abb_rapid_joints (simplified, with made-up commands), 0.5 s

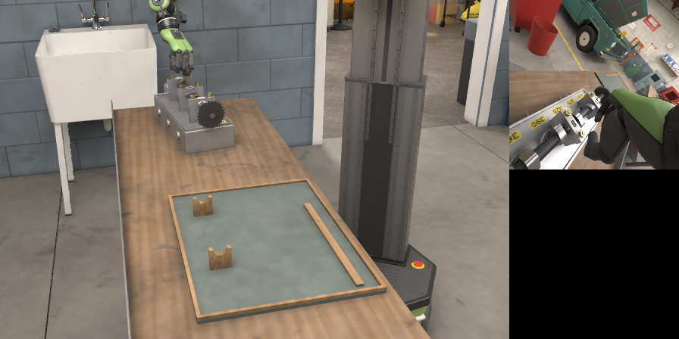R joints -58 99 70 48 42, 349 -546 1042, 16 -9 -98, 48 88 0, 10, tips 17 29 107, 18 65 108, 6 43 74, -10 41 66. Torso joints 899. Base. Camera 1910 306 1562, -84 -33 -43, -36 93 -1
MoveAbsJ [-57.8,98.7,70.1,47.5,41.8], v10, fine, tool0;
g_MoveTo 10.2;
Set_thumb [17.5,29.2,106.6];
Set_index [17.6,65.5,108.1];
Set_middle [6.0,43.4,74.1];
Set_ring [-9.9,40.6,66.0];
Set_torso [898.6];
Set_base [0.0,0.0,0.0];

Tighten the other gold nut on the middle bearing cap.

MoveAbsJ [-57.8,98.6,70.3,47.2,41.9], v30, fine, tool0;
Set_thumb [17.6,29.2,106.6];
Set_index [17.6,65.3,108.1];
Set_middle [5.7,43.8,73.3];
Set_ring [-9.9,40.6,66.1];
Set_torso [875.3];
Set_base [0.1,0.0,0.0];
